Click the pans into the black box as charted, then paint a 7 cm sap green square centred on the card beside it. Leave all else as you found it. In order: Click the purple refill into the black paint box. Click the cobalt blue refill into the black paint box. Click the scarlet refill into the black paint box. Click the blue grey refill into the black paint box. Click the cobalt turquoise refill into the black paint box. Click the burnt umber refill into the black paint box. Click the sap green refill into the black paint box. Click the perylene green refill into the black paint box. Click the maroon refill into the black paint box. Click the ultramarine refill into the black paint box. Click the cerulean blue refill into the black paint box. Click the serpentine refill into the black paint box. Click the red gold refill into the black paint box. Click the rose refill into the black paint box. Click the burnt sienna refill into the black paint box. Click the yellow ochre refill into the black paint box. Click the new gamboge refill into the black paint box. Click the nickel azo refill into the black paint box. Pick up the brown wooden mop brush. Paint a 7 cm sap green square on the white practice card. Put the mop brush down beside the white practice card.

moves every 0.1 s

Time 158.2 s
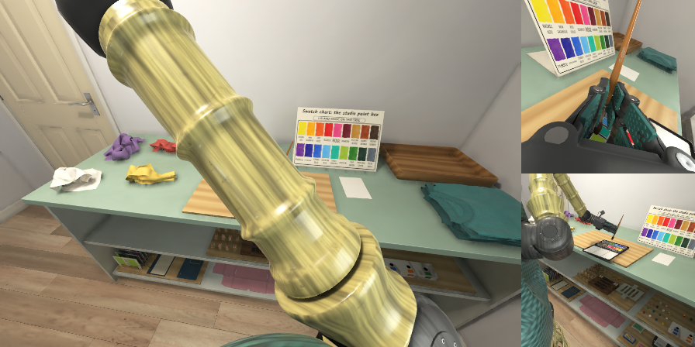C536 R519612412589534531533500406010e461495324 E460536

R481513490
R491511495
R497510498
R500507500
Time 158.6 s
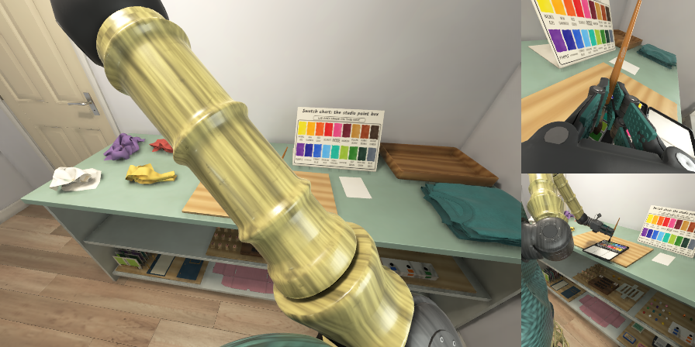C536 R516616410589534531533500405010e459497324 E460536

R500505500
R500503500
hold
hold
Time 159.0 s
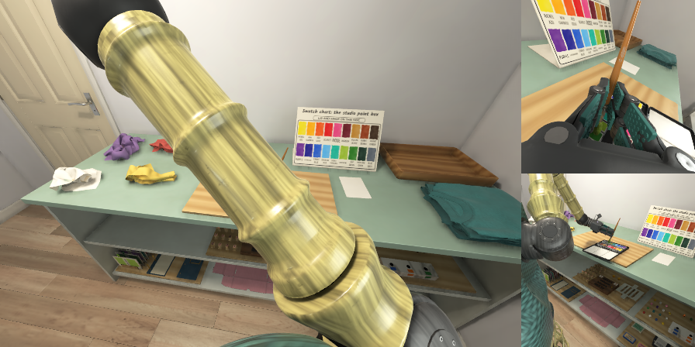C536 R516617411589534531533500405010e458498325 E460536

R499493500
R501484499500501500500
R510482498500503499500
R521487497501505498500
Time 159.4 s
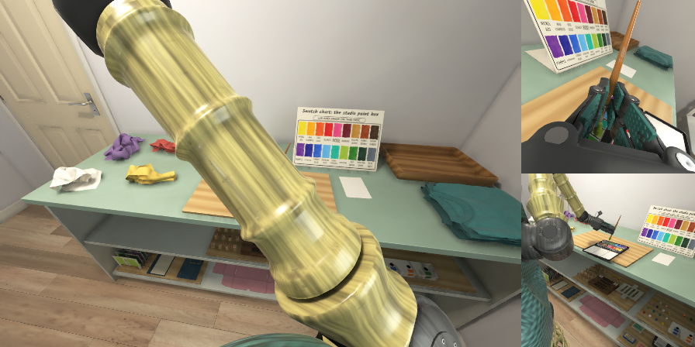C536 R519611410590533528530500405010e461494324 E460536

R536492497501509496500
R549494496501513494500
R556496495501515494500
R557498495501516494500
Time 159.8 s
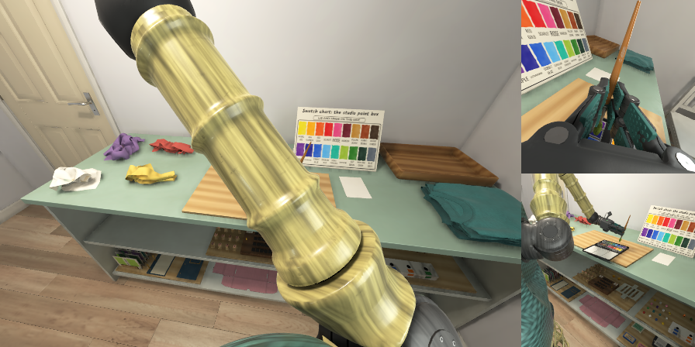C536 R540609408596526510511500401010e466496332 E460536

R556501495500516494500
R553504495500514494500
R542505496500511495500
R527506498500507496500
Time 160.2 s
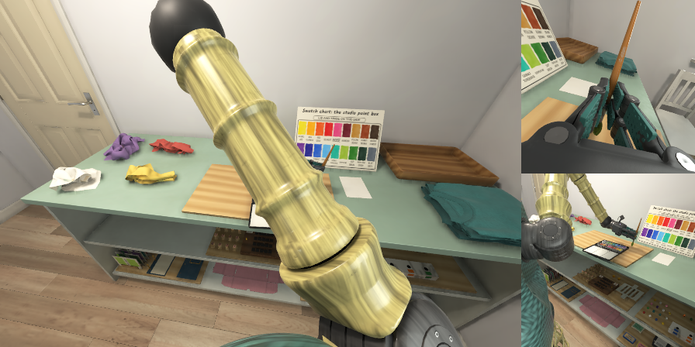C536 R561611407598518491491500400010e473502346 E460536

R512503499500503498500
hold
R499499499500500500500
hold
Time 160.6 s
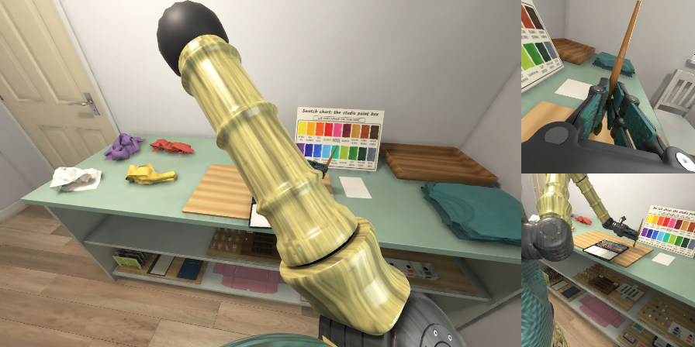C536 R563611407598517490489500401010e474504349 E460536

R501500500
R509499502
R519498503
R534501505
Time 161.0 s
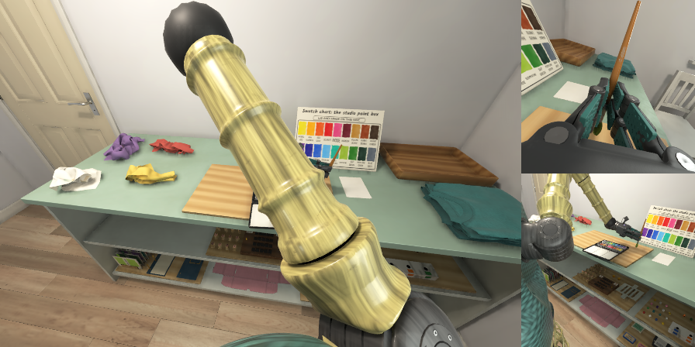C536 R567611408598517489489500401010e476504351 E460536

R545505507
R550509508
R550510508
R550511507
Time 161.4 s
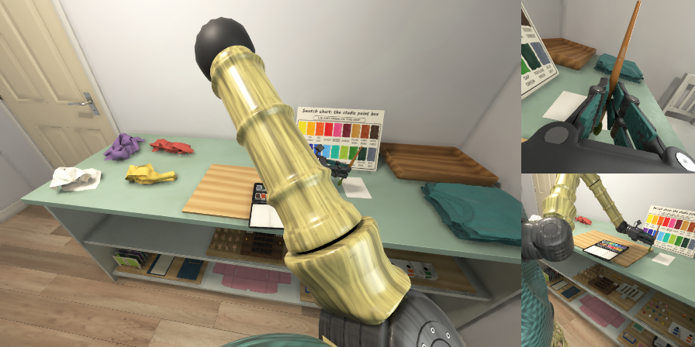C536 R591615411598517489489500401010e485509360 E460536

R548513507
R536513506
R522511504
R510505501
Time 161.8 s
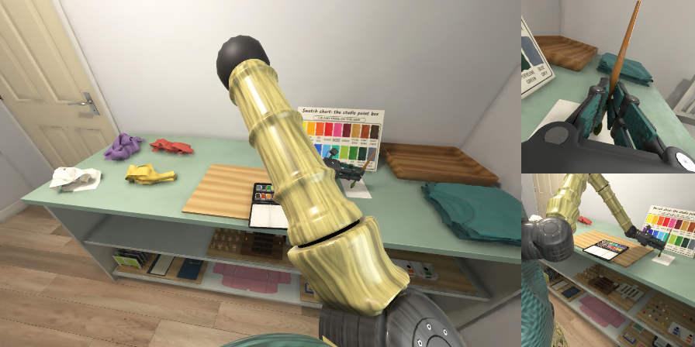C536 R605620413598517489489500401010e493515369 E460536

hold
R500499499
hold
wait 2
R499500500
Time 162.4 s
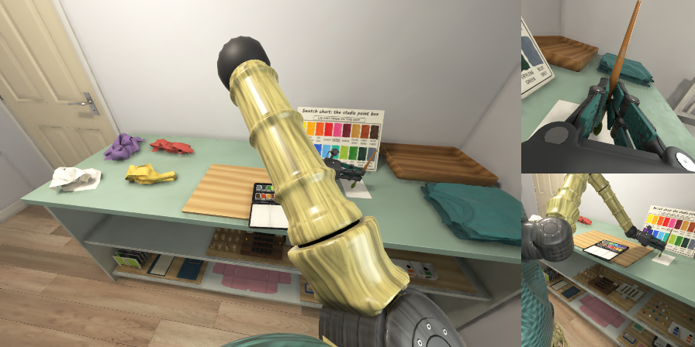C536 R605620414598517490489500401010e493515369 E460536

hold
R499500500
hold
hold
R499503500
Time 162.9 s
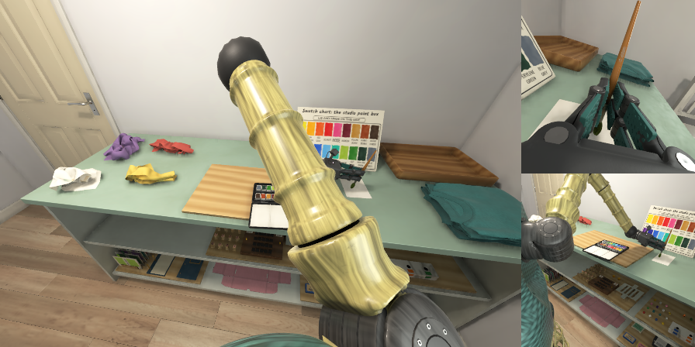C536 R605621414598517490489500401010e493516370 E460536

R499507500
R500507499
R500505499
hold
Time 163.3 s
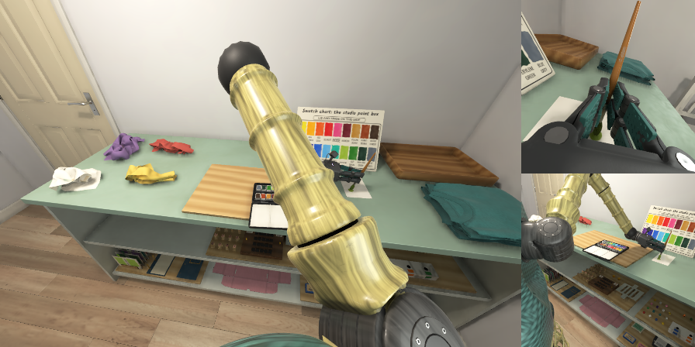C536 R605623414598517489489500401010e493518371 E460536

R499502500
hold
hold
R499495500
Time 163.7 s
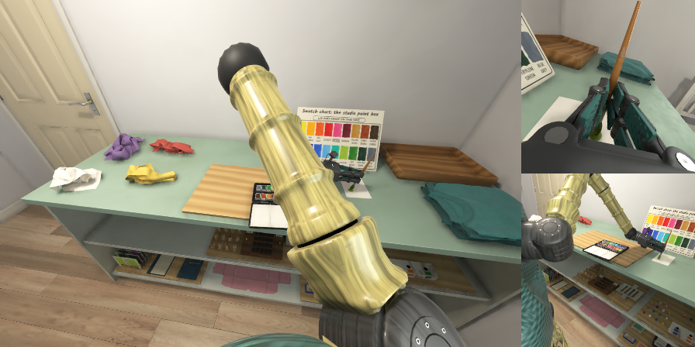C536 R605623414598517489489500401010e493518371 E460536

R499487500
R497478499
R491475498
R474478498500500498500
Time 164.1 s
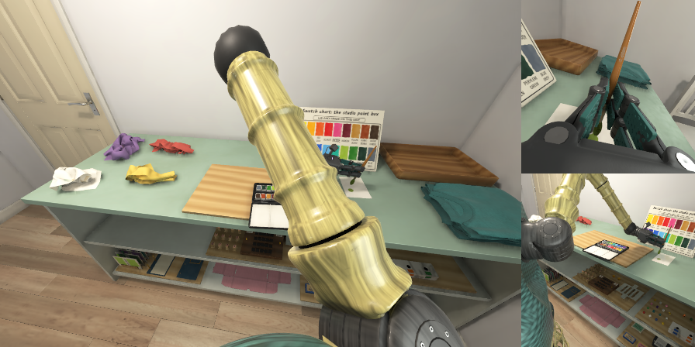C536 R601614414598517490490500401010e492511367 E460536

R456482498
R445489498500501497500
R442496497500501497500
R442500497
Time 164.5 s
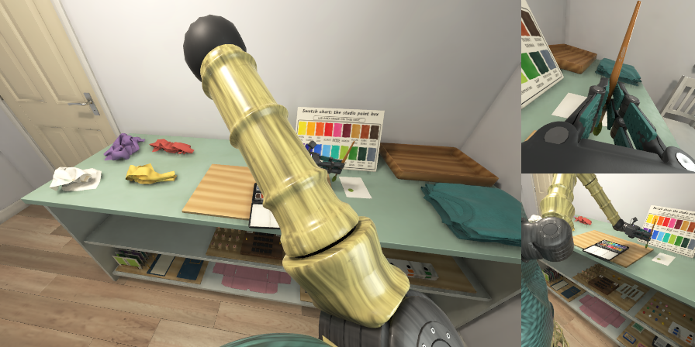C536 R578610413599514490490500401010e481508357 E460536

R442501498499501498500
R441501497500501497500
R441501497500500497500
R441501497499500497500
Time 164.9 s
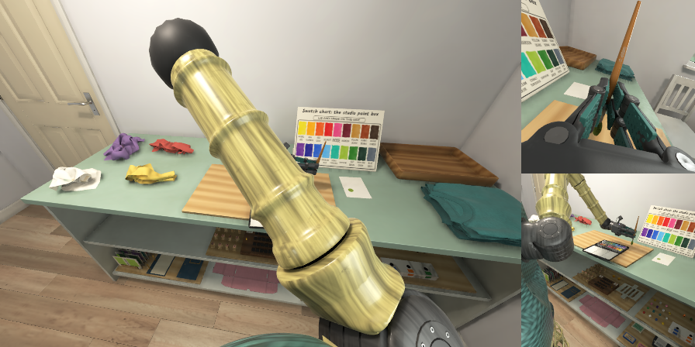C536 R553610411599510490490500400010e469509349 E460536

R442501497
R442500498500501498500
R442500498500501497500
R441499497500501497500
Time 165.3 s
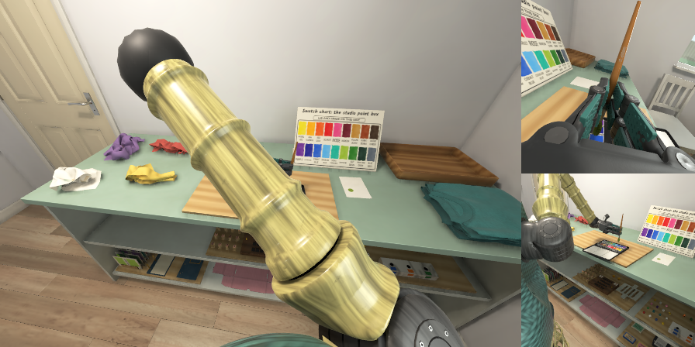C536 R530610411599507490490500401010e459513342 E460536

R443498497e486507490
R456498498500500498500e499500499
R471498499e502499502
R486499500499501499500
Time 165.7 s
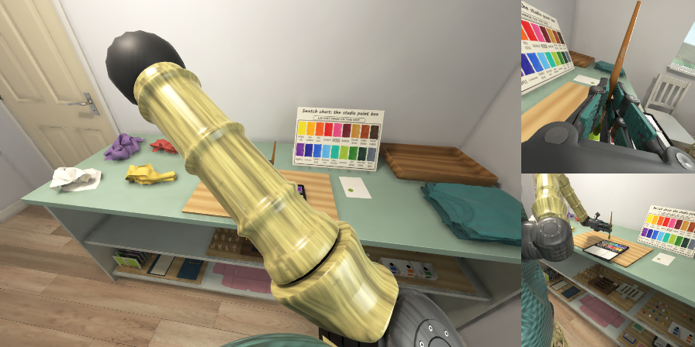C536 R510609410599504490490500401010e456513339 E460536

hold
hold
hold
R500500499
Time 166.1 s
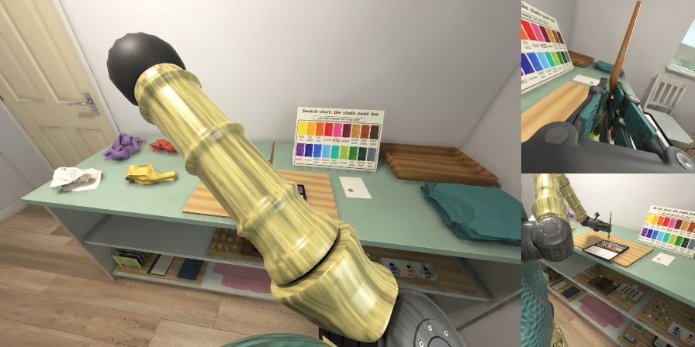C536 R510609410599503489489500401010e456514340 E460536

hold
R500500499
hold
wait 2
R500507500
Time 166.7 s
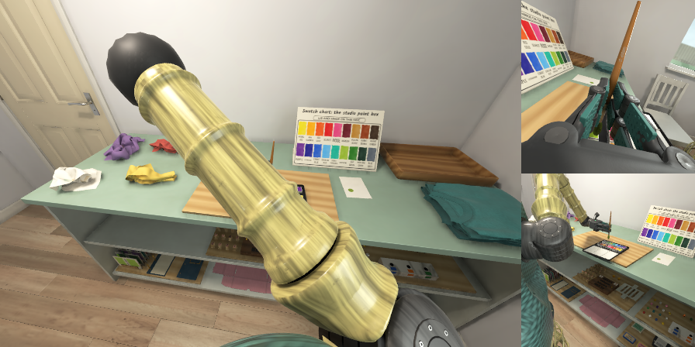C536 R510609409599503489489500401010e456514340 E460536

R501515501
R501516501
R500512500
R500508499
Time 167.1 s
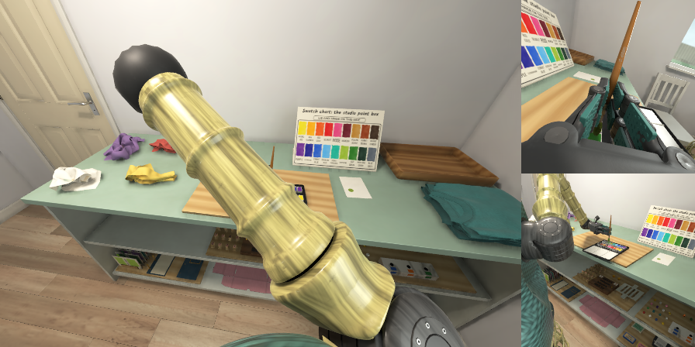C536 R510616410599503489489500401010e455518342 E460536

R500505500
R499503500
hold
hold
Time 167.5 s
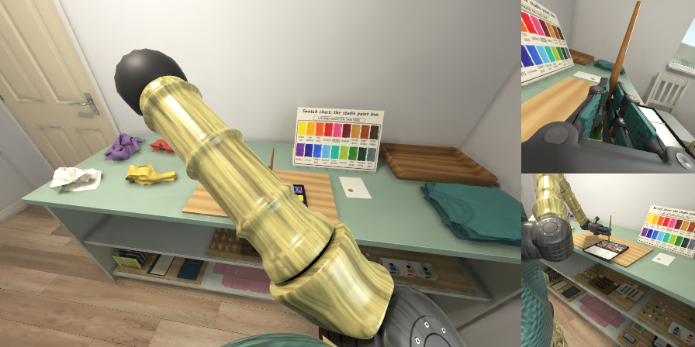C536 R510616410599503489489500401010e454519343 E460536

R500493500
R501485500
R508483499501500501500
R518488498501500501500
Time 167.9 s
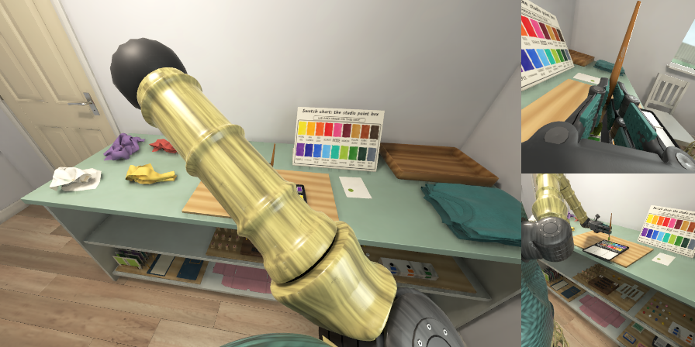C536 R512612410599504489489500401010e456515341 E460536

R533493499500500502500
R544495499500500503500
R549496497500500504500
R550497497501499504500
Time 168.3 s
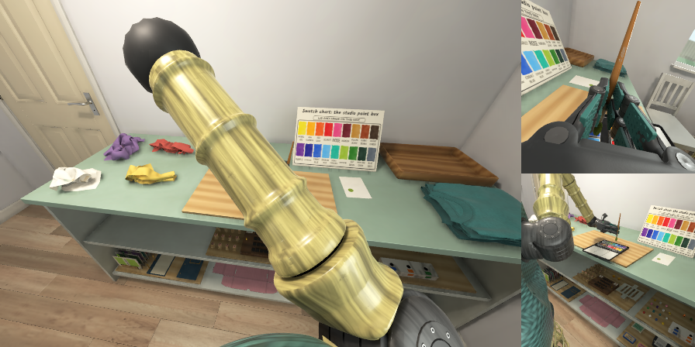C536 R529609409599508489489500401010e463508343 E460536

R550499497501499504500
R550500498500500504500
R551502498500500504500
R548504498501500504500
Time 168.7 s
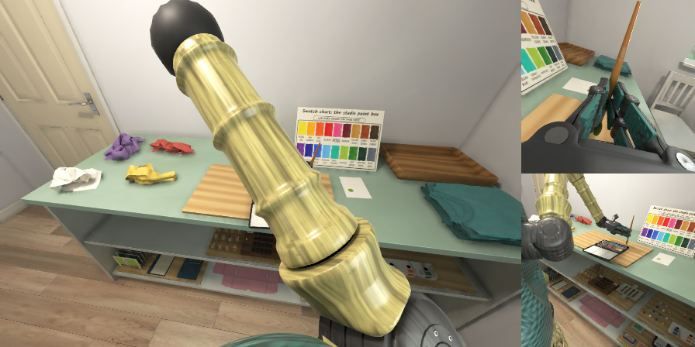C536 R549609408599513489489500401010e474503348 E460536

R537505498501500503500
R523506498
R510504499500499501500
hold
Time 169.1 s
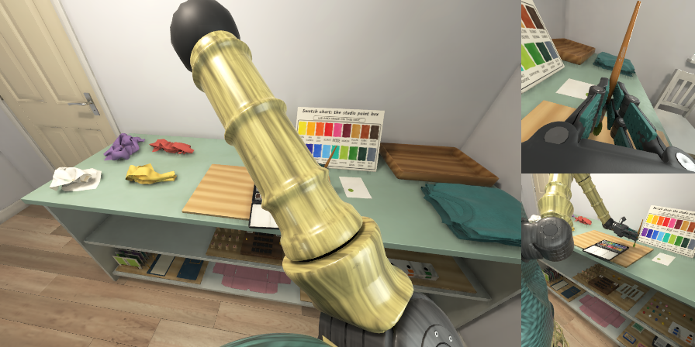C536 R563612407598517490489500401010e479503351 E460536

hold
hold
R500500500
hold
hold
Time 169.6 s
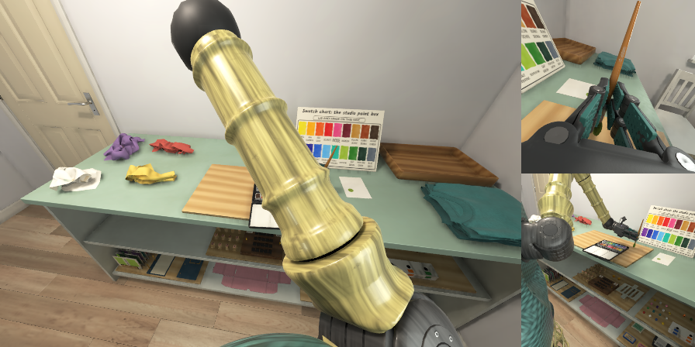C536 R563612408598517490490500401010e479502351 E460536

R500499501
hold
hold
R500500499
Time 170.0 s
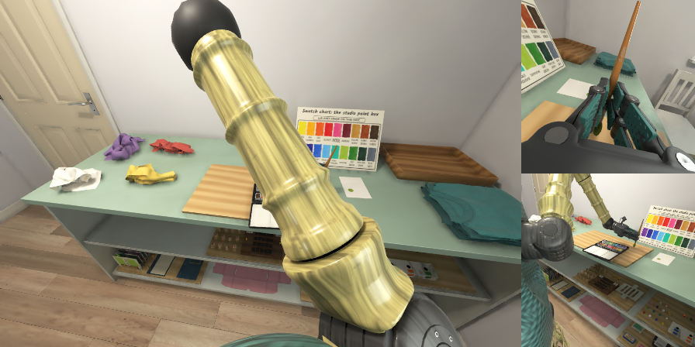C536 R563612408598517490490500401010e479502351 E460536

hold
R505499500
R514497502
R529499503
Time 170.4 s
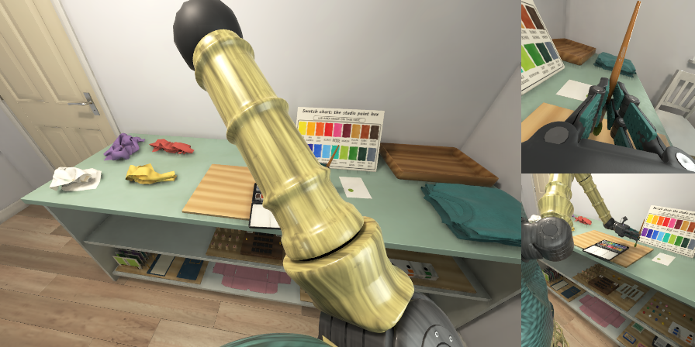C536 R566611408598517490489500401010e481502352 E460536

R543503505
R552506506
R554509507
R553511506
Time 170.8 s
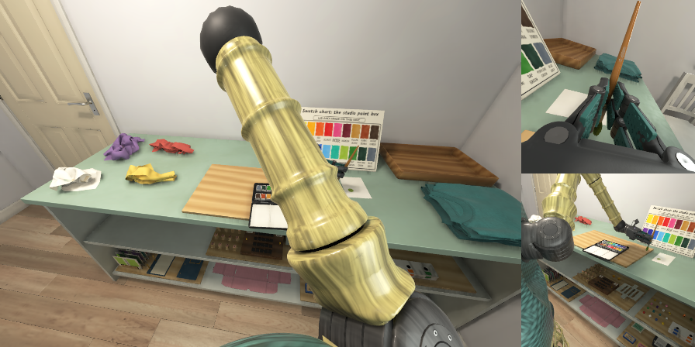C536 R584614410598518489489500401010e490505361 E460536

R552513506
R545513506
R532512504
R517508502
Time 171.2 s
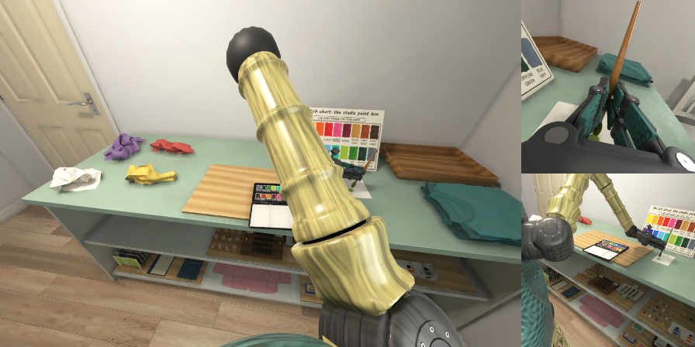C536 R606620413598518489489500401010e499512370 E460536

R506502500
hold
hold
R499500500
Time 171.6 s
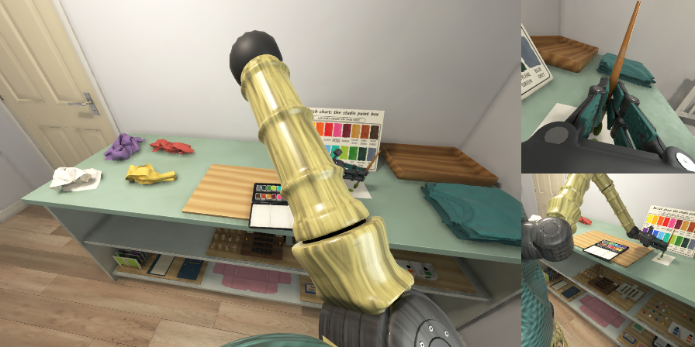C536 R608621414598518490490500401010e500513371 E460536

hold
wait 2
R499499500
hold
hold
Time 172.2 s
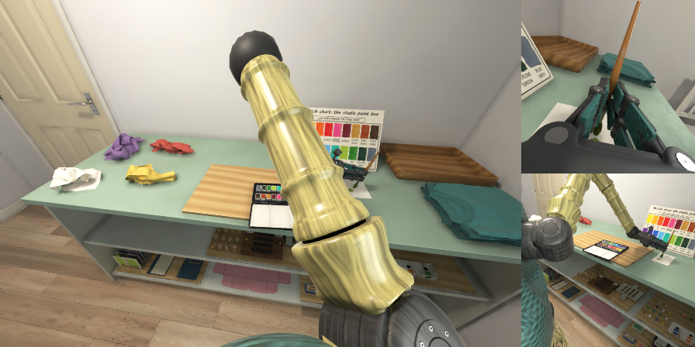C536 R608621414598518490489500401010e500513371 E460536

hold
R500504499
R500508499
R500508499
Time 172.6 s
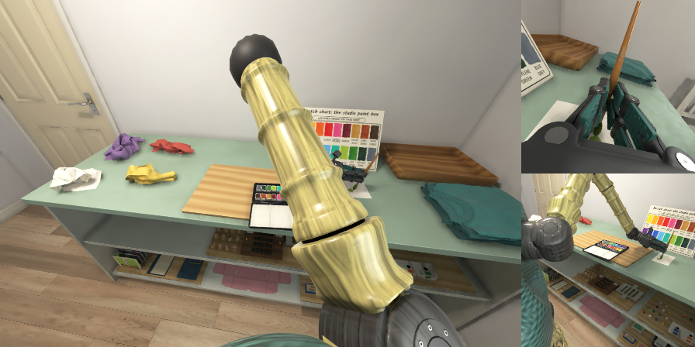C536 R608623414598517490489500401010e499515372 E460536

R499505499
hold
hold
hold
R500499500
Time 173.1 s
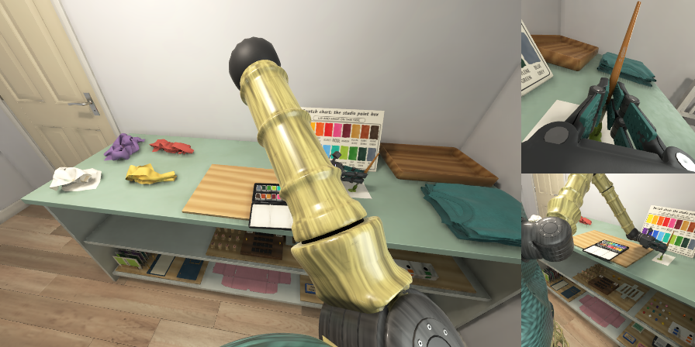C536 R608623414598517490490500401010e499516372 E460536

R501496500
R505496499
R509498498
R508502499
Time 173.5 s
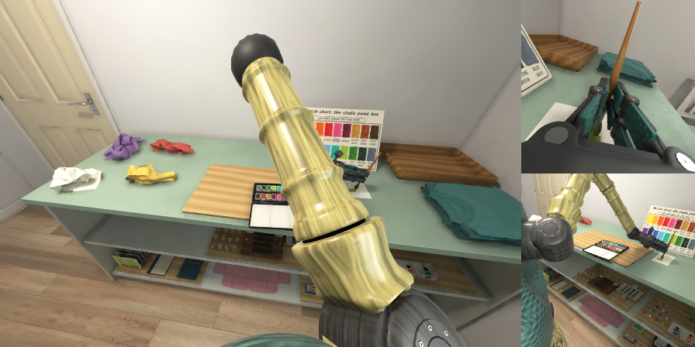C536 R610622413598518490489500401010e501515372 E460536

R503505500
R500501500
R500496499
R506495499500500500500
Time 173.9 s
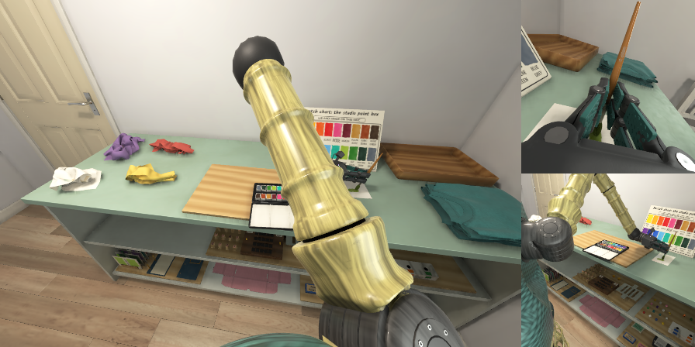C536 R611623413598518490490500401010e501515373 E460536

R510498498
R508503499
R503505500
R499500500
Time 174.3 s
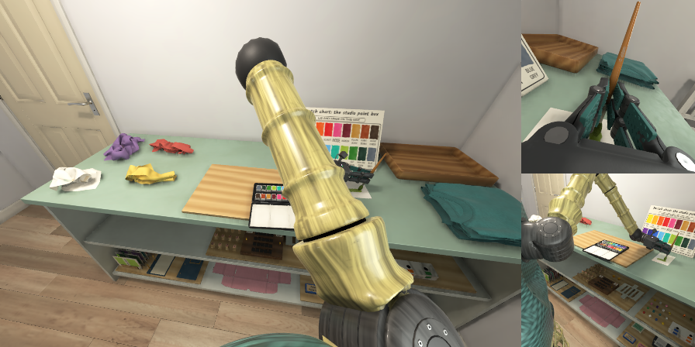C536 R614623413598517489489500401010e502516374 E460536

R499496499
R506496499
R511498499
R508503499
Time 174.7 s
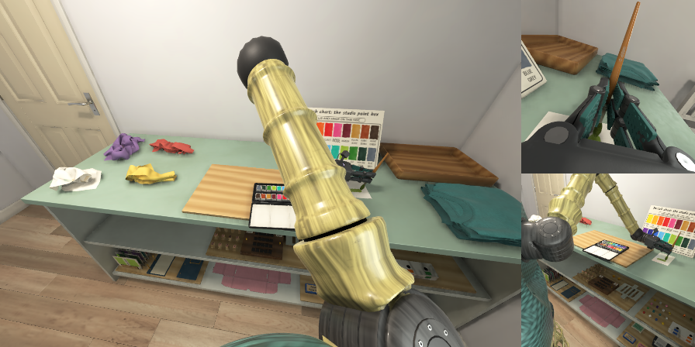C536 R617622413598517490489500401010e504516374 E460536

R502505499
R499500499
R499496501
R501496506
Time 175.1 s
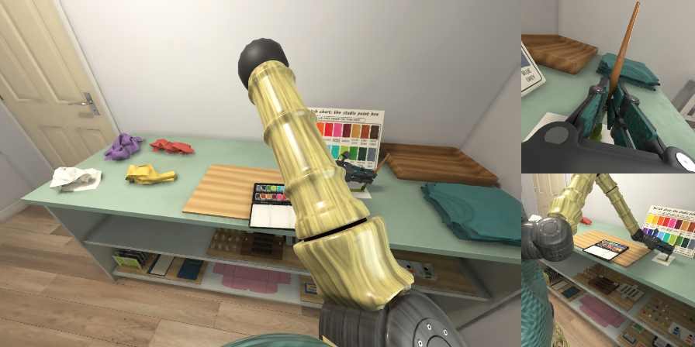C536 R617623413598517490490500401010e504516374 E460536

R501498510
R500503507
R500505502
R500500500
